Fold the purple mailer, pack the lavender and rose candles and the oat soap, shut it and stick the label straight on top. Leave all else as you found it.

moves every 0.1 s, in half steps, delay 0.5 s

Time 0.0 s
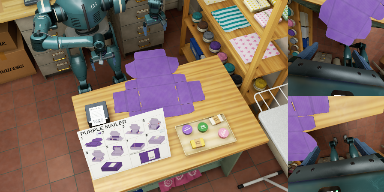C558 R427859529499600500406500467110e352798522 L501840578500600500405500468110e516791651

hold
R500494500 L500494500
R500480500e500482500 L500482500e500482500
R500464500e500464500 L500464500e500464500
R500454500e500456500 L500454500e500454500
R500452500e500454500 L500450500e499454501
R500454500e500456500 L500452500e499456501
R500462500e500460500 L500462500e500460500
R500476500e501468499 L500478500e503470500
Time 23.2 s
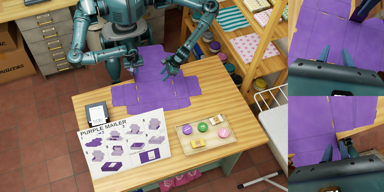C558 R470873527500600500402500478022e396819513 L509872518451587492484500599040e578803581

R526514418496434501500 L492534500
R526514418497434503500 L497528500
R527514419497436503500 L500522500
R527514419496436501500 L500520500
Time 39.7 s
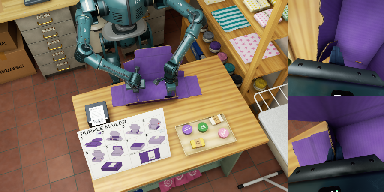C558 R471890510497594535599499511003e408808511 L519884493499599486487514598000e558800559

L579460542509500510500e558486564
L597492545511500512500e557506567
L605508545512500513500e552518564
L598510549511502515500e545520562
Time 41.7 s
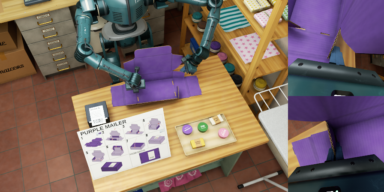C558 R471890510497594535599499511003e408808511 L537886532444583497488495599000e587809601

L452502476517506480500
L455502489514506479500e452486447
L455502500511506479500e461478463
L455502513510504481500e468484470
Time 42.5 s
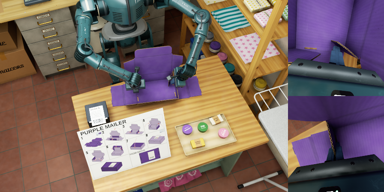C558 R471890510497594535599500511003e408808511 L524885518467590530493466594000e567806567

L515462478
L528428459500502503500
L528416453500510508500
L522426461498522513500e489476494
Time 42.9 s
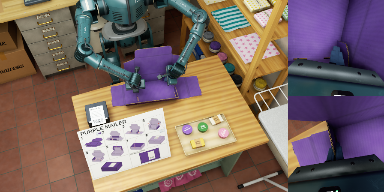C558 R471890510497594535599499511003e408807511 L515886523474591533492464593000e563803563

L517452471498538515500
L514478479498550518500
L514496485497556521500
L513500488497558521500
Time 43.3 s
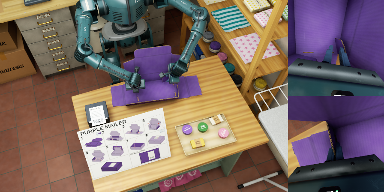C558 R472890510497594535599499511003e408808511 L519874518473591533494464593026e563800564

L512502489496560520500e471514480
L512504489496560520500e470512481
L513504491496558520500e473514482
L513504491496558520500e474514483
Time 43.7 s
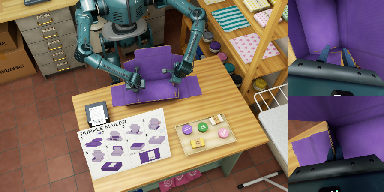C558 R472890510497594535599499511003e408808511 L522865513473588540527467591040e560798561

L512504489496558520500e471510483
L512506489497558521500e471508486
L513506488497558521500e474504486
L513506488496554520500
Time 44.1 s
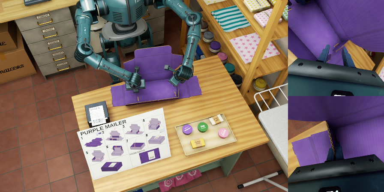C558 R472890510497594535599499511003e408808511 L525865511479585548568478569040e553802556

L509504492497534511500
L503502497500512503500
hold
L500502497
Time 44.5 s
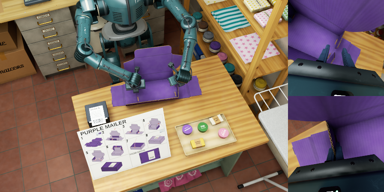C558 R472890510497594535599499511003e408808511 L528866509488584553594493533040e547805553

L500508497
L501530499
L501554501
L501566501
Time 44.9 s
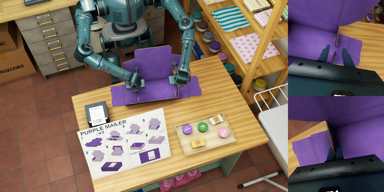C558 R472890510497594535599499511003e408808511 L529866508493584554599500513040e544805551

L501566501
L501556499
L500544497
L499532501
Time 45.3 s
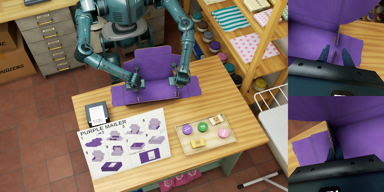C558 R472890510497594535599499511003e408808511 L529870509493584554599500513040e544807551

L500524508
L498518513
L496516517500500500490
L495518518e519496507
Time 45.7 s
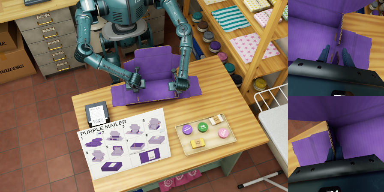C558 R472890510497594535599499511003e408808511 L529883509493584554599500514040e541815551

L493518519e515494508
L493518522504500502500
L493516519506500503470
L496514514
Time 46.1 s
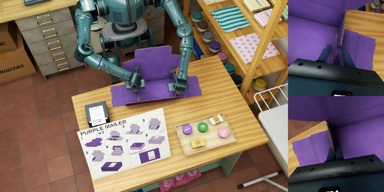C558 R472890510497594535599499511003e408808511 L529887511493584553599500514040e543817552

L498512507506500500500
L500512503
R497520500499500501519
R497514500 L503512500
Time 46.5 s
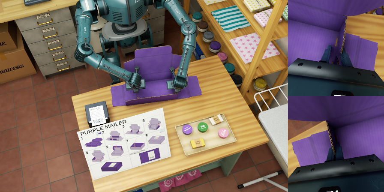C558 R472890510497594535599499511003e408808511 L528888515492585552599500514027e548815554

R497506500
R493498501
R494484497
R501444486
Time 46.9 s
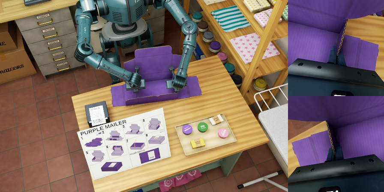C558 R472890510497594535599499511003e408808511 L527888516492585552599501514004e549815555

R504412475500504500500e490448501 L501512501
R502414460494524500500e480448502
R497438452490544501500e474462502
R496466450490556501500e470474503
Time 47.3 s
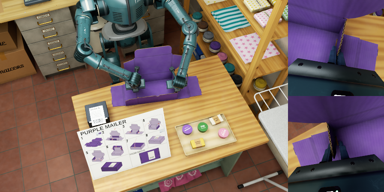C558 R471890510496594534599500511022e408808511 L527888516492585552599501514003e550815555

R495484453492558500500e473480503
R495494456492558500500
R495500456490558501500
R495502456489558502500
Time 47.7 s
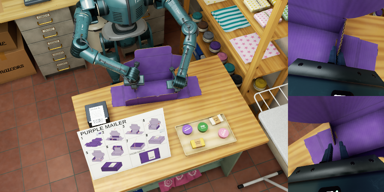C558 R471873504501595531600500498022e405799511 L527888516492585553599501514003e549815555

R492502456489558499478e487480504
R491502457489558499500
R492500456490558501500
R492502456490558501500
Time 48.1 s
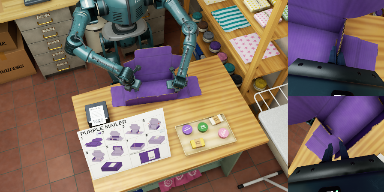C558 R470869494512597521590498455022e398794512 L527888516492585553599501514003e549815555

R491502454489558499500e504478504
R490502456490558501500e507480505
R491500460490554501500e503496500
R493500474494534500500e499504499
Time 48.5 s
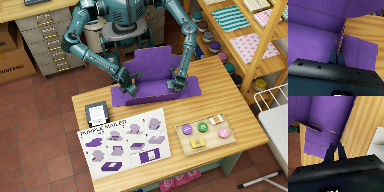C558 R468869484518598506562493422009e395790513 L527888516492585553599501514003e549815555

Re497504500
R500502497500502500500
hold
hold
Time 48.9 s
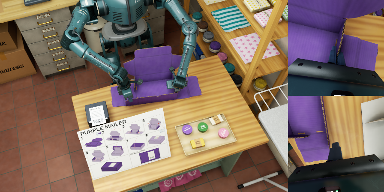C558 R466869475517598490522486404000e396786513 L527888516492585553599501514003e549815555

hold
hold
R503504497
hold
hold
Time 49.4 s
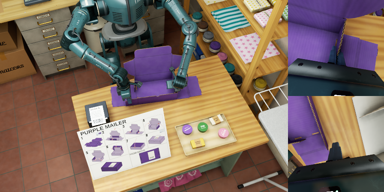C558 R466869473516598486512484402000e395787513 L527888516492585553599501514003e549815555

hold
R503534489
R507564483500498500500
R505566488
R501550499501500501500
R496538517507500502500
R491532535515498502500e499510499
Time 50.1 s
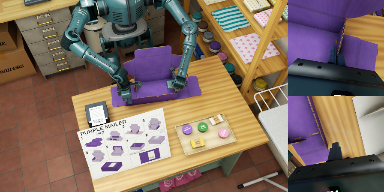C558 R466869473516598486512484402000e395787513 L527888516492585553599501514003e549815555

R486528545520498501500
R488526546517498501500
R492518545507500502500
R499508547497500503500
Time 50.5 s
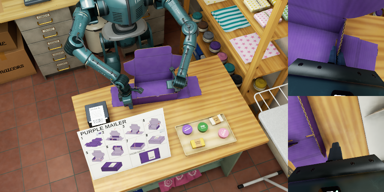C558 R467881471516598487513485402000e399795512 L527888516492585553599501514003e549815555

R510502547491500502500e493494501
R523500547491502502500e506494500
R536502540493502504500e531490499
R547500531494500505500e550490498
